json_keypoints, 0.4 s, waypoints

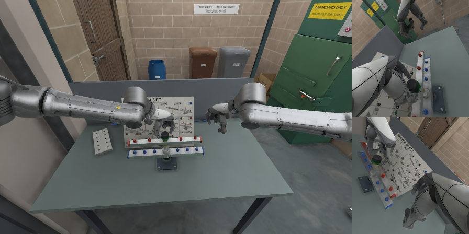R 626 -211 243, 1 1 -100, 88 47 1, 29, tips 15 19 122, 17 81 123, 7 47 80, -11 43 71. L 634 13 211, -1 2 -100, -53 85 2, 29, tips 13 -19 134, 16 -82 136, 7 -47 80, -11 -44 71. Base. Head -4 37. Camera 143 -8 674, 80 -5 -60, -6 -100 0
{"right": {"points": [625.4, -212.4, 362.8, 604.7, -222.8, 242.6, 647.5, -199.9, 243.0], "thumb": [14.6, 19.5, 122.1], "index": [16.8, 81.2, 123.1], "middle": [7.0, 47.3, 79.7], "ring": [-10.6, 43.2, 71.2]}, "left": {"points": [635.2, 10.6, 330.7, 620.6, 33.7, 211.3, 646.8, -8.1, 210.2], "thumb": [13.4, -19.3, 134.0], "index": [15.7, -82.4, 136.0], "middle": [7.1, -47.4, 79.9], "ring": [-10.6, -43.7, 71.5]}, "base": [0.0, 0.0, 0.000], "head": [-0.062, 0.639]}

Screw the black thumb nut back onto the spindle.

{"right": {"points": [625.9, -210.4, 362.9, 604.8, -221.2, 242.7, 648.2, -198.0, 243.1], "thumb": [15.0, 19.5, 122.1], "index": [16.9, 80.7, 123.0], "middle": [7.0, 47.3, 79.5], "ring": [-10.6, 43.1, 71.2]}, "left": {"points": [637.7, 14.0, 330.2, 612.5, 19.2, 210.4, 660.3, 9.1, 209.9], "thumb": [13.9, -19.3, 134.1], "index": [15.7, -82.3, 135.9], "middle": [7.1, -47.4, 80.0], "ring": [-10.6, -43.7, 71.6]}, "base": [0.0, 0.1, 0.000]}
